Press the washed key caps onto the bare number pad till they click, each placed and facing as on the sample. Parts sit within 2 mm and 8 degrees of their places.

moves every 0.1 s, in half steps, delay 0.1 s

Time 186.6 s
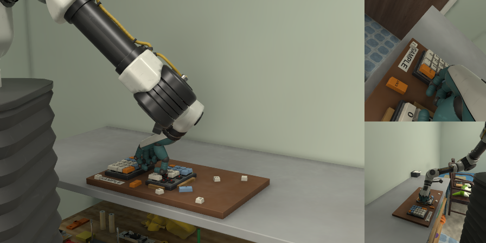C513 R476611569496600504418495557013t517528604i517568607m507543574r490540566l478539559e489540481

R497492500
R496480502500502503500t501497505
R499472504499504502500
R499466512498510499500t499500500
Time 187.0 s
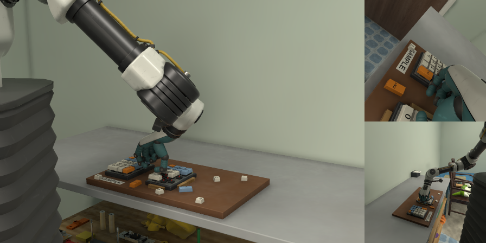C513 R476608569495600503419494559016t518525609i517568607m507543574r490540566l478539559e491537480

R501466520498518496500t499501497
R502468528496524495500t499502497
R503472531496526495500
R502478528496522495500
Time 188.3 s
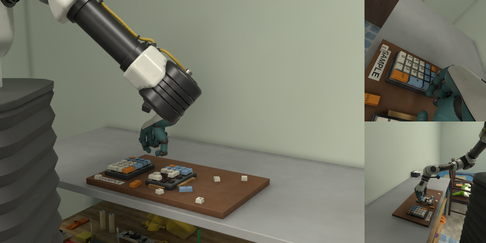C513 R478600575500600500434500575014t517526606i517568607m507543574r490540566l478539559e490537477

B470514451
R492492487501500498500 B469514450
B474512458
B485507474
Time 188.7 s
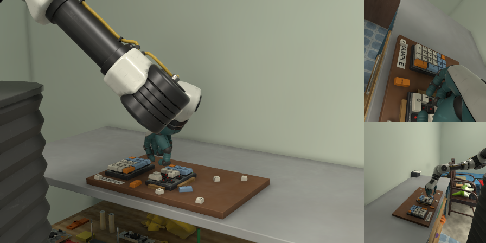C513 R481599548500600500445500584014t517526606i517568607m507543574r490540566l478539559e480537451

hold
hold
hold
hold
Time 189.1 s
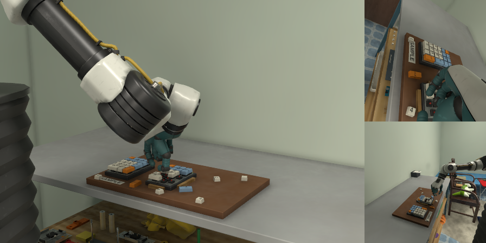C513 R482600545500600500448500585014t517526606i517568607m507543574r490540566l478539559e478538450

hold
hold
hold
hold
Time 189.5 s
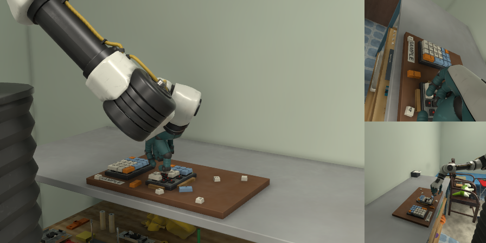C513 R481600544500600500448500585014t517526606i517568607m507543574r490540566l478539559e478538449

hold
R504502505500504500500
R509506504500508500500
R523512509500518500500
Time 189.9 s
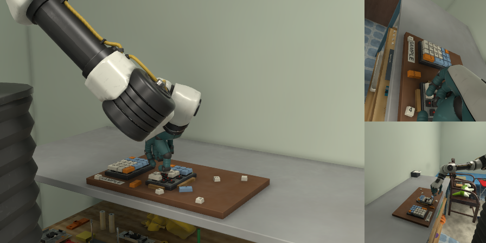C513 R482600545500600500449500586014t517526606i517568607m507543574r490540566l478539559e478538449

R540516513500528500500
R552526519500536500500
R558534518498540499500
R555540519500540497500
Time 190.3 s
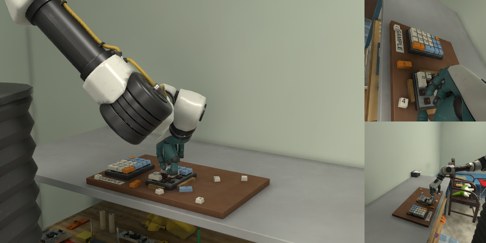C513 R491605547499600500467500594014t517526606i517568607m507543574r490540566l478539559e476541452

R549542517500536497500
R532534513501526498500
R519524508501514498500
R506512502501506498500
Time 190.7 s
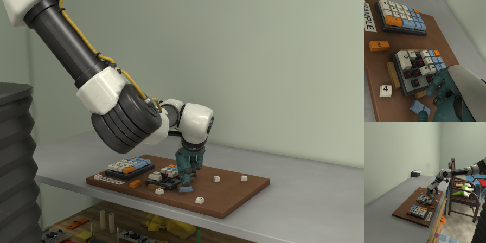C513 R499613550500600500488500599014t517526606i517568607m507543574r490540566l478539559e471546456

hold
hold
hold
hold
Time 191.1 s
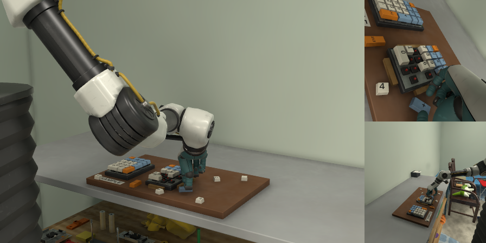C513 R500614550500600500489500599014t517526606i517568607m507543574r490540566l478539559e471546456

R500504500t501504500i501495500
R500508500
R500508500
Rt500502500i500495500
Rt500502500
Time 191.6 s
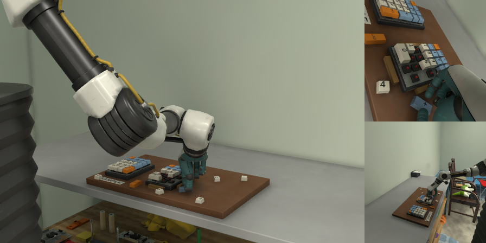C513 R500616550500600500489500599008t518530606i518563607m507543574r490540566l478539559e470547457

R497496500t500502500i500495500
Rt500503500i501495500
Rt500503500i501495500
Rt500500499i500499499
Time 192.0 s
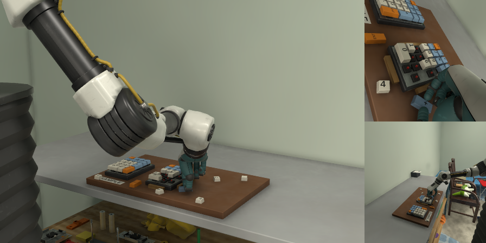C513 R500616550500600500489500599004t518532607i518559608m507543574r490540566l478539559e470547457

Ri500500499m500500499r500500499l501500499
Rr500500498
Rt500501500i500499500
Rt500501500m500500499
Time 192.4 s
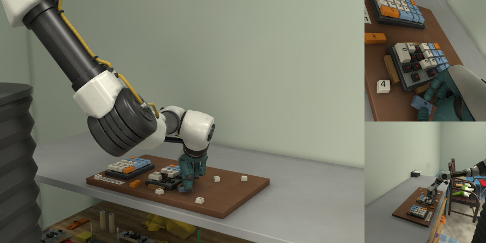C513 R500616550500600500489500599004t518532606i518559608m507543573r490540565l479539559e470547457

hold
Rl500501499
R498490503500498500500
R497476505500492500500
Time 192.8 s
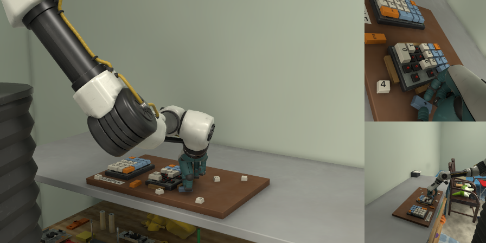C513 R500615550500600500489500599004t518532607i518559608m507543572r490540564l479540558e470547457

R494462515500474500500
R489458529500452500500
R485462543500434500500
R483470549498424499500
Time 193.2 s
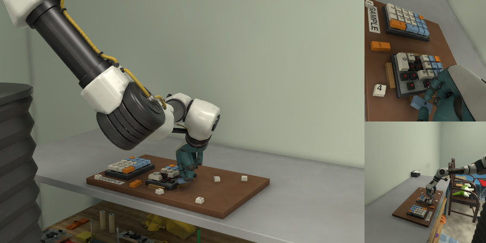C513 R499609555500600500462500592004t518532607i518559608m507543572r490540564l479540557e474545464

R482478551500420500500
R481490548499422502500
R485500536499440502500
R488502524500460500500
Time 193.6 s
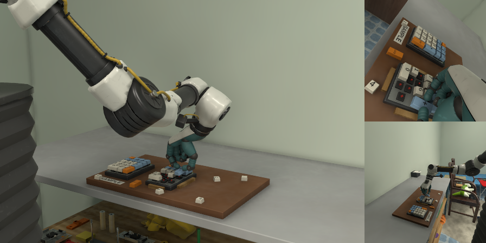C513 R496607564500600500422500563004t518532607i518559608m507543572r490540564l479540557e472545487

R494502508498480499500
hold
hold
hold
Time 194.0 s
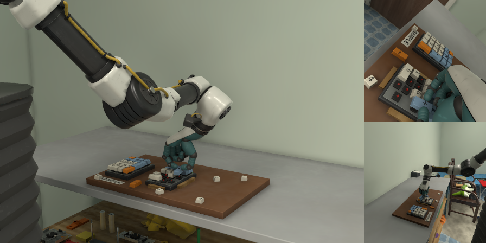C513 R495607565500600499417500555004t518532607i518559608m507543572r490540564l479540557e471544493

R498498499
hold
hold
R498496496
R495498494500502500500
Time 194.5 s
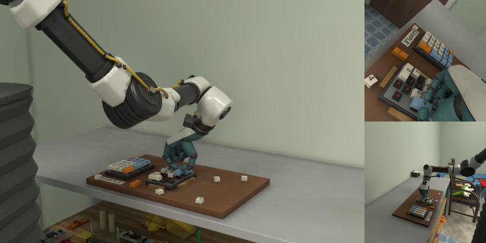C513 R495608565500600499417500555004t518532607i518559608m507543572r490540564l479540557e471544493

R497502493
R498504496
R498506499
R497506500
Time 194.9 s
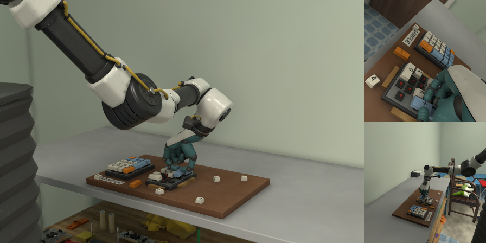C513 R495609564500600499417500556004t518532607i518559608m507543572r490540564l479540557e471544492

R497504500
R496502499
R497500498i500498499
hold
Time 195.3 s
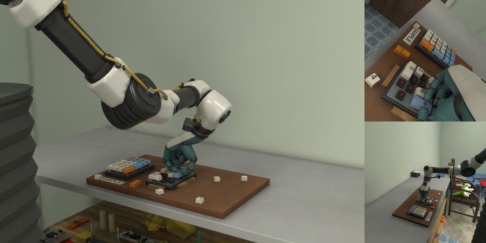C513 R495610565500600499417500556004t518532607i518558608m507543572r490540564l479540557e470544493

hold
Ri500499500
Ri500500501
Rt500498500i500502500
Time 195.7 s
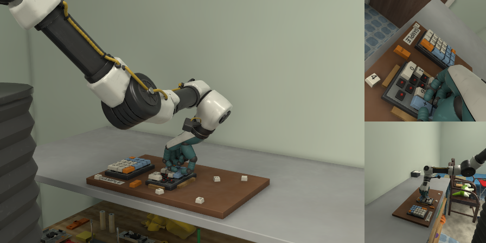C513 R495610565500600499417500556004t518532607i518558608m507543572r490540564l479540557e470544493

Rt500495500i500505500
Rt500492501i499510500m500500501l500500501
Rt499496500i498511500r500500501
Ri498510501
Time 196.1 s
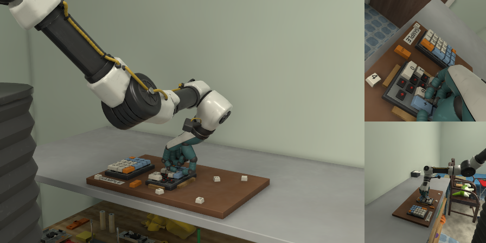C513 R495610564500600499417500556014t517525607i518566607m507543573r490540564l479540558e470544493

Rt500501499m500500501r500500502l500500501
R497496500i499504501r500500501
R497494500
R497492500i499502501l500499501
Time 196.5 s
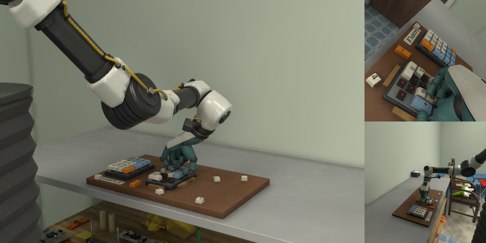C513 R495610565500600499417500556016t517526606i517571608m507543574r490540566l478540559e470544493

R498490499i500499500
R498490499i501496500
hold
R497494498
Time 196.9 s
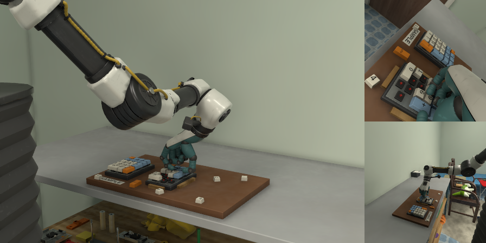C513 R495609565500600499417500556015t517526606i517569608m507543574r490540566l478539560e471544492

Ri500499500
hold
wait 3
R500494497
hold
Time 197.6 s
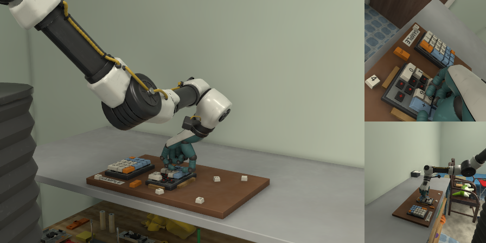C513 R495609564500600499417500556014t517526606i517568608m507543574r490540566l478539560e471544492

hold
hold
R487498508505500503500
R477498516507500507500
R477500516506500509500
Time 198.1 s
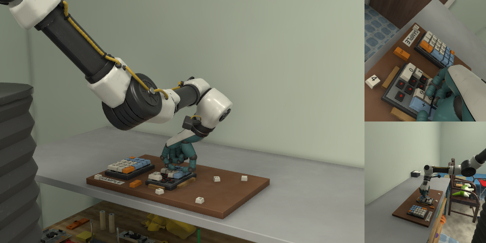C513 R494609565498600501417498556014t517526606i517568608m507543574r490540566l478539560e470545492

R485502511
R492508504
R496512499
R497514498
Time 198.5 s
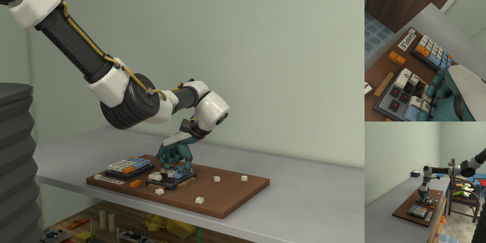C513 R492610568495600503417494556014t517526606i517568608m507543574r490540566l478539560e470544494

R497516498
R497516498t500500502
hold
hold
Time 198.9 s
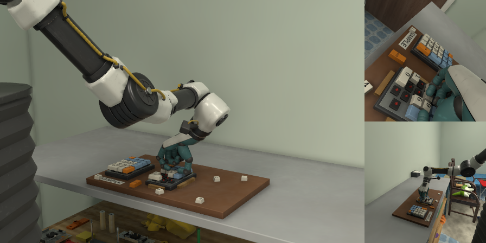C513 R492610567496600503417495556014t518527604i517568607m507543574r490540566l478539560e469544495

R494500498t499499503
R495488497500502503500t499498504
R493480493500504503500
R491476482500506500500t500499502
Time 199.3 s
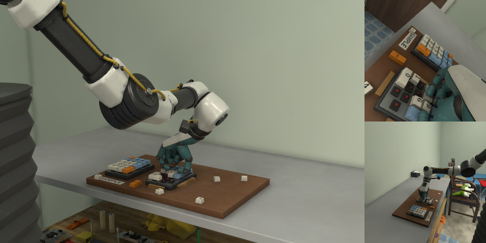C513 R492609567495600503418494557015t517526607i517568608m507543574r490540566l478539560e470545492

R480478459498514496500t501501499
R472486435496522495500
R463498420496528495500
R461508419496528495500t500500499
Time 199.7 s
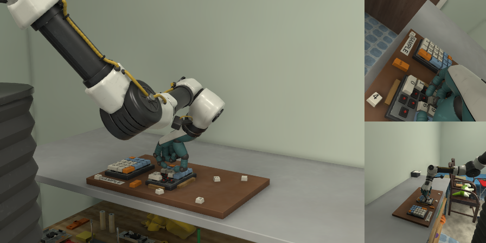C513 R488607558498600502424497566014t517526607i517568608m507543574r490540566l478539560e472547472

R467522436497522498500
R478530458498514499500
R489530480498508499500
R495522494
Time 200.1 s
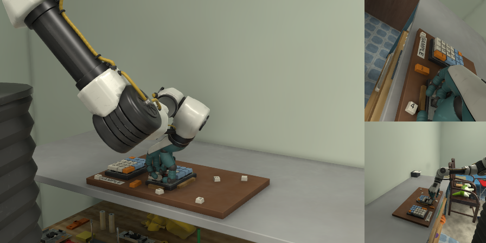C513 R483611547500600500434500575014t517526606i517568608m507543574r490540566l478539560e471547458

R497512500
hold
hold
hold
